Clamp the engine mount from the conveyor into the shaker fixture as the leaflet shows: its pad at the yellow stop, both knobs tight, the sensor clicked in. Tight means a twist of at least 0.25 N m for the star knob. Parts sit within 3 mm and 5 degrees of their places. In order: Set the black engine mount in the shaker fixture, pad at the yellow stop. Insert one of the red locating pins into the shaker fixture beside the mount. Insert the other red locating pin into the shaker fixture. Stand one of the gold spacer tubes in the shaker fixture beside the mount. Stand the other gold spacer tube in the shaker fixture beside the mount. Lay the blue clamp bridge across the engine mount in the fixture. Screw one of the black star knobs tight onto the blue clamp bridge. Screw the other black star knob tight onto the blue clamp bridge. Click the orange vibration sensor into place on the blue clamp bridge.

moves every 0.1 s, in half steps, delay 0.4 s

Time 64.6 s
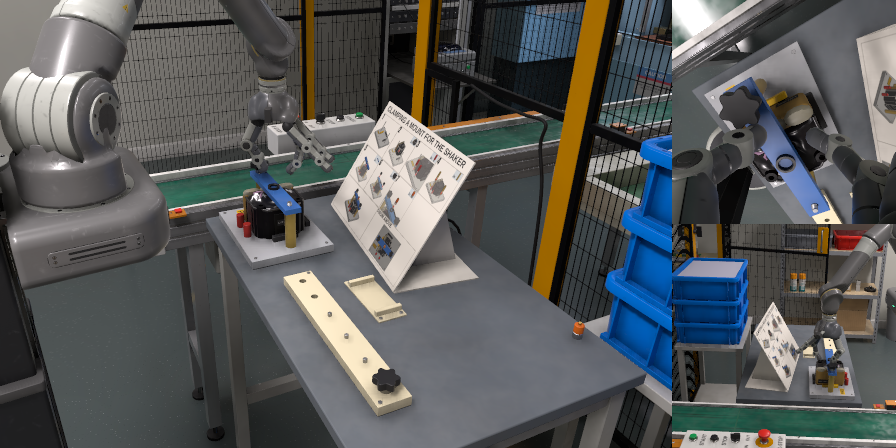C527 R467635580500600500600500491040t500471675i530622659m500534678r470624657e430500516

R549502532501492502500t500502500
R555496505503492500500t500504500
R547500480500490500500t500506500
R541502456500488500500t500509499
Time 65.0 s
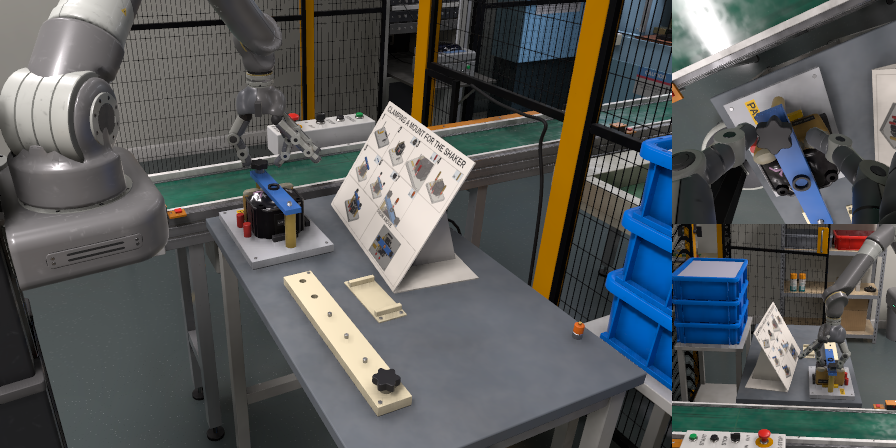C527 R461635592500600500600500501052t500458676i530622659m500534678r470624657e428505521

R526502432499488498500t500509499
R497502423498486501500t500503499
R465500454500484500500t500499500e482468479
R449504481499486498500t500497500
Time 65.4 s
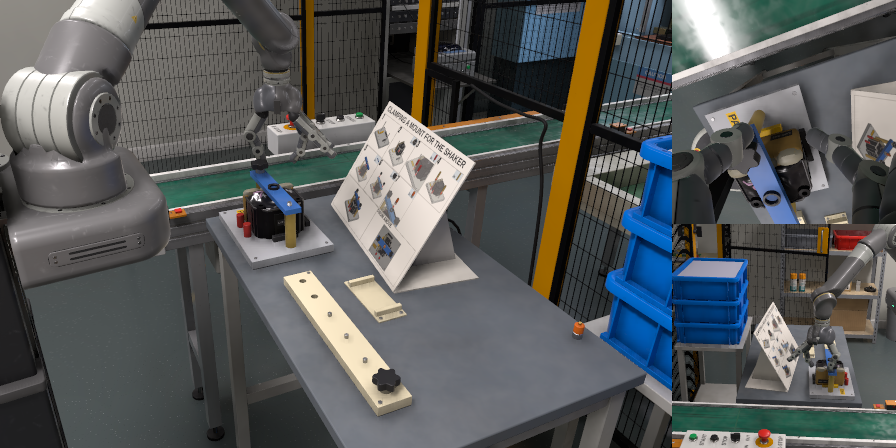C527 R470635597500600501600500507054t500457677i530622659m500534678r470624657e434509523

R449502505499488498500t500496501
R447500528500488500500t500493502
R457498554501490502500t500492502
R474498579501490502500t500493501
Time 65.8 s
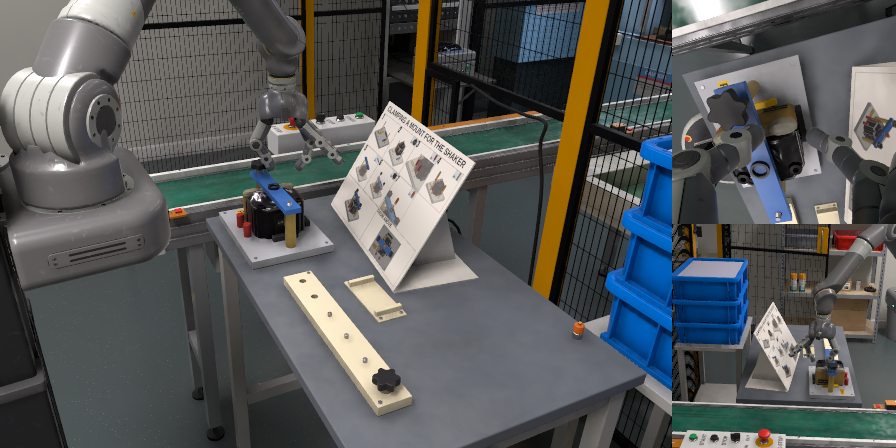C527 R472635584500600501599500515043t500468675i530622659m500534678r470624657e435503517

R510502571499492498500
R535502546500492500500
R548498522503490500500t500504500
R555500502502490499500t500506500
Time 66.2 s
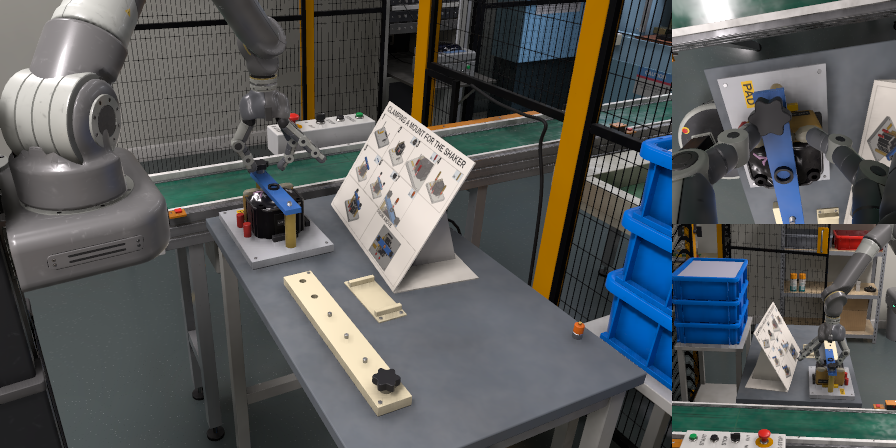C527 R462635587500600500597500525050t500460676i530622659m500534678r470624657e430503518

R553500472500490500500t500508499
R543500446500488500500t500507499
R523502426499486498500t500502499
R487500440500486500500t500497501
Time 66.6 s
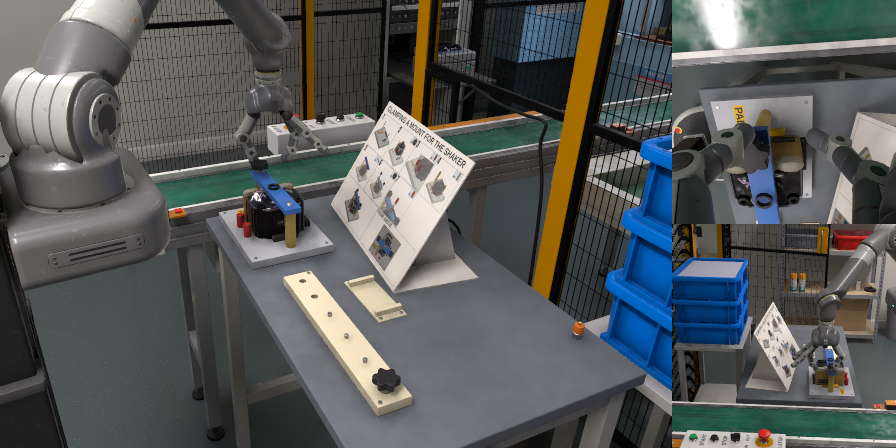C527 R465635599499600500595501532054t500457677i530622659m500534678r470624657e433510524

R460502466500488500500t500496501
R448502487499488498500t500496501
R445500511498488501500t500495501
R443500532498482501500t500494501
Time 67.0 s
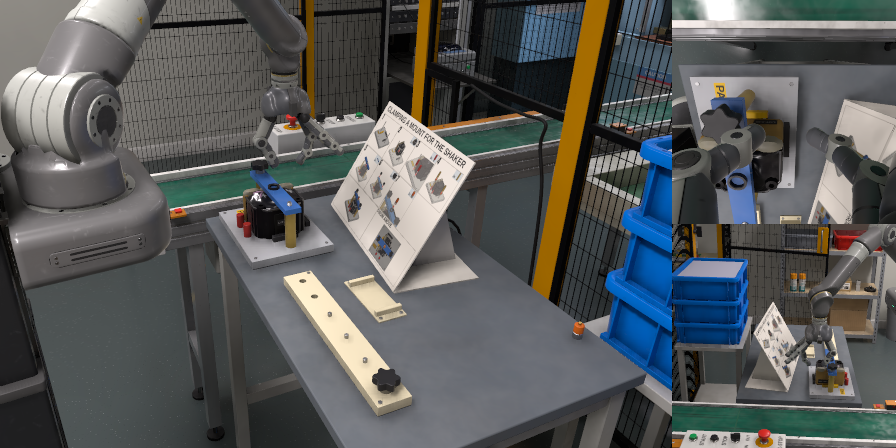C527 R474635591500600501592500539043t500468675i530622659m500534678r470624657e438507520

R451500532500446500500t500495501
R471502512500416500500
R492500494500440500500t500501500
Rt500502499
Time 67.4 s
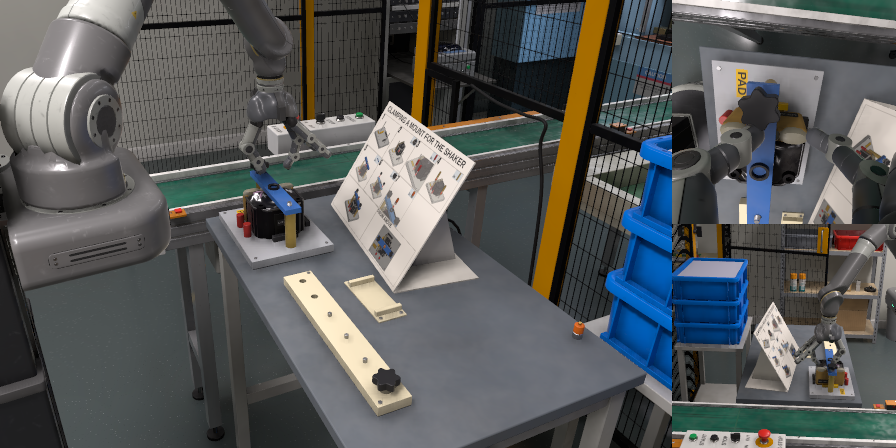C527 R466635585500600500588500547045t500466676i530622659m500534678r470624657e435502517

hold
hold
Rt500504500i500502498m500496500
Rt500512500m500490500
